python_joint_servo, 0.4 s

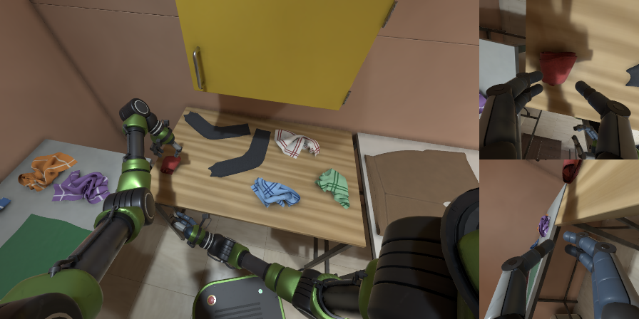R joints -49 -3 66 163 -56 -15, 423 195 806, 71 69 -14, 24 -43 -87, 14, tips 0 -16 146, 12 15 147, -12 16 146. L joints 4 40 62 35 -111 82, 681 213 885, 2 8 -100, -26 -96 -9, 50, tips 0 34 145, 12 -33 147, -12 -33 147. Torso joints 600. Base. Head -9 54. Camera 106 -10 1595, 57 -9 -82, -15 -99 0
right.servo_j([-0.855, -0.055, 1.154, 2.852, -0.976, -0.267])
right.gripper.move(0.014)
right.move_thumb(0.000, -0.016, 0.146)
right.move_index(0.012, 0.015, 0.147)
right.move_middle(-0.012, 0.016, 0.146)
left.servo_j([0.067, 0.700, 1.085, 0.620, -1.931, 1.424])
left.gripper.move(0.050)
left.move_thumb(0.000, 0.034, 0.145)
left.move_index(0.012, -0.033, 0.147)
left.move_middle(-0.012, -0.033, 0.147)
torso.move(0.600)
base.move(0.000, 0.000, 0.000)
head.move(-0.152, 0.951)

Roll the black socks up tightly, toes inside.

right.move_middle(-0.012, 0.015, 0.146)
left.servo_j([0.071, 0.705, 1.086, 0.632, -1.943, 1.429])
head.move(-0.152, 0.949)
